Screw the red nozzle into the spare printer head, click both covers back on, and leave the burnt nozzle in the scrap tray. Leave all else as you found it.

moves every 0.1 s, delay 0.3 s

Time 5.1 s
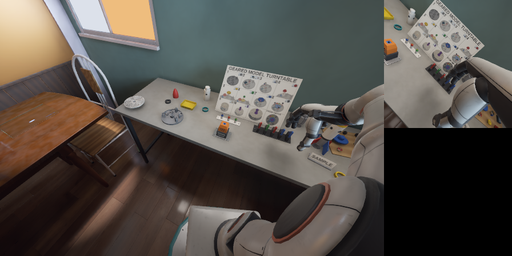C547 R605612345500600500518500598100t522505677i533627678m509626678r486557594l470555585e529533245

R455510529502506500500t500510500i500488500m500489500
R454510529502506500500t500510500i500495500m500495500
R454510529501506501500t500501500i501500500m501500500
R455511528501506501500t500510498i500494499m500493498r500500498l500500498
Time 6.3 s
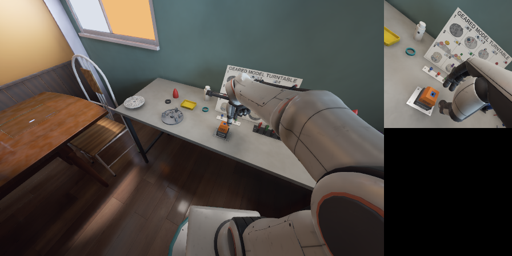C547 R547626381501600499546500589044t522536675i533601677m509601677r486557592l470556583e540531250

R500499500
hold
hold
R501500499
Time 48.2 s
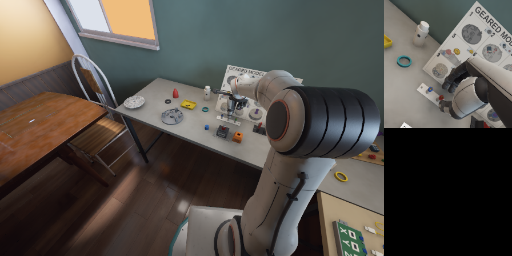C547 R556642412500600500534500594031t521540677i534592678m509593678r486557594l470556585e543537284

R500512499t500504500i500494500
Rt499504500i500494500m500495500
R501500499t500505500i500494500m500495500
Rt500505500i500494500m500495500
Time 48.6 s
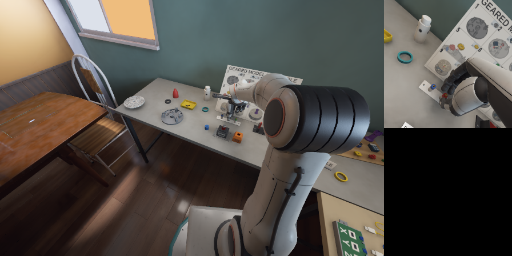C547 R556649412500600499534501594014t522549677i533583678m509585678r486557594l470556585e543538287

Rt500500499i500494499m500495500
Ri500499499m500495500
Rt500505499i499497499m500499500
Rt501511498i499496499m500499499r500501498l500500498
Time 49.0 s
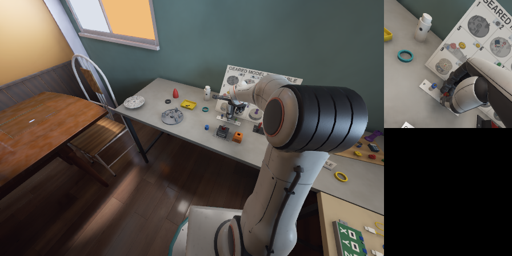C547 R556649412500600500534500594006t522551677i534578679m509580678r486557594l470556585e543538288

Rt501514497i499494498m500499498r500500496l501500496
Rm500497498r500500496
Ri498494498m500496498r500500496l501501496
Rt501512496i498494498m499495498r500500496l501501496
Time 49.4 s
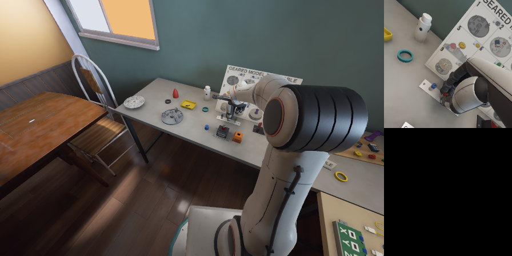C547 R556649412500600500534500594005t521552677i534577679m509579678r486557593l470556584e543538288

Rt501514496i498493498r500500496
R500494499r500501496l500501497
R500482499m500495498r500501496l500500497
R500470498i498492497r499501496l500501497
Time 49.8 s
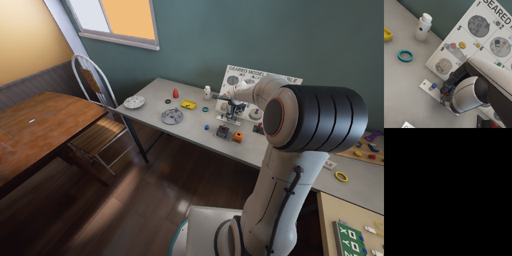C547 R556649412500600500534500594004t521553677i534576678m508579678r486557587l471557578e543538288

R499462494m500494497r499501496l500501497
R494463486t501511496i498493497
R487469473t501510497i498494498m500495498r500502498l500501498
R481480461t502512497r500502498
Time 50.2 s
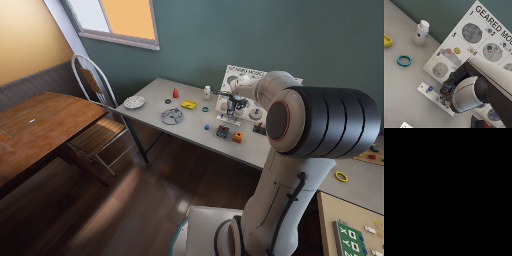C547 R556640411500600500534500594003t521554677i534576679m509580678r486558583l470558575e543537284

R478489455t502513496i498493497m500494497l500501499
R479495456r499502499
R483497462
R487501472
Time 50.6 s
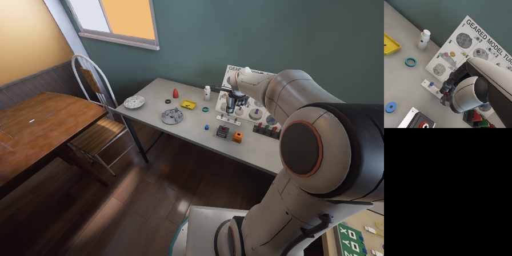C547 R550629399500600501534499594003t521554677i534576679m509580678r486560580l469559572e541533270

R492508483
R496511492
R499506497t501511497i498493498m500495498
Rt500509497i499494498m500496498
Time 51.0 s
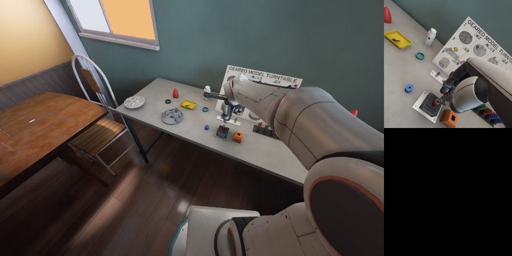C547 R543628384500600501534499594003t522554677i534576678m509579677r485561580l469560572e540531254

R500500499
hold
hold
R500501500
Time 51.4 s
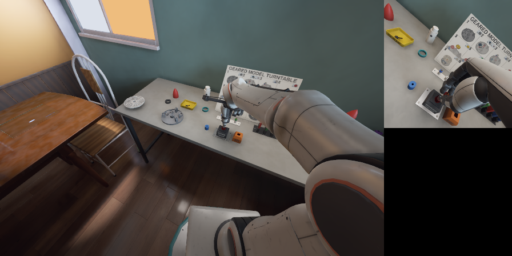C547 R542631383500600500534500594003t522553677i535576678m509579678r485561580l469560572e540531253

R500503500
R500504499
R501504499
R501505500
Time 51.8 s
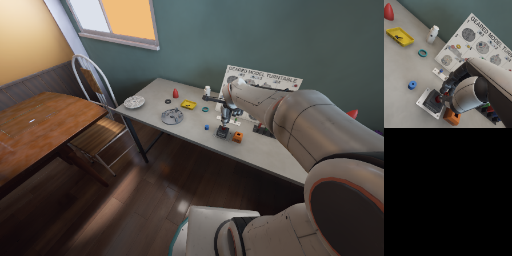C547 R542631383500600500534500594003t522553677i535576678m509579677r485561580l469560572e540531253

R500505500
R500505499
R501505499
R501505500
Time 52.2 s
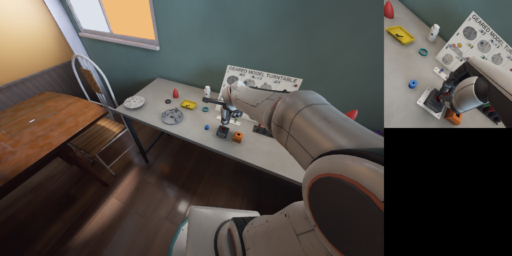C547 R542634383500600499534501594003t522553677i535575678m509579677r485561580l469560572e540531254

R500504500
hold
Rt501511497i498496499
Rt501512497
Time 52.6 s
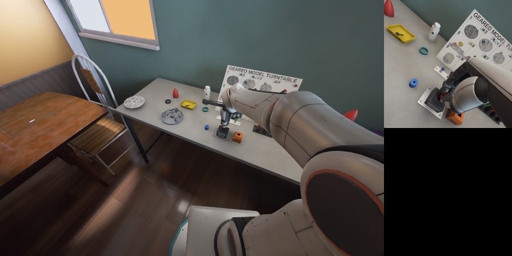C547 R542636383500600499534501594003t521553677i535575678m509579677r485561580l469560572e540531255

Rt501513496i498495498m500495498
R501500500500501500500t501507498i499497499m500497499
R501500500500504500500t500501500i500499500m500499500
R501499500500506500500t500499500i500501500m500501500
R501500500500507500500t500498500i500502500m500502500
R504499499500505500500i500503500m500503500
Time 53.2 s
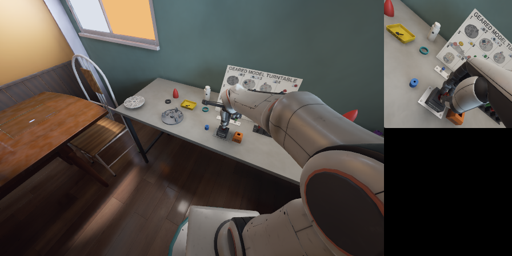C547 R542636383500600500534501594003t521552677i534575678m509579677r485561580l469560572e540531255

R512498496t500498500i500503500m500503500
R516497499500501500500t500494499i501512500m500507500r500498503l500499502
R512498508t500494499i500511499m500505500r500499505l501497507
R502499513t500497499i499507499r501496507l501498505
